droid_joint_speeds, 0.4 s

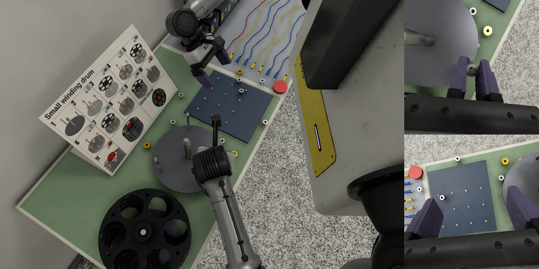R joints 1 66 -35 120 91 -90 68, 211 -320 247, -58 33 -74, 50 87 0, 94. L joints 11 17 -68 115 32 -77 149, 209 -74 174, -11 -48 -87, -97 22 0, 16. Torso joints 563. Base. Camera 243 225 880, 1 -46 -89, -100 -1 -1

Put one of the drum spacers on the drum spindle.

[0.00, 0.00, 0.00, 0.00, 0.00, 0.00, -0.01, 0.00, -0.04, 0.00, -0.05, -0.35, -0.02, 0.34, -0.15, 1.00, 0.002, 0.000, 0.000, 0.000]
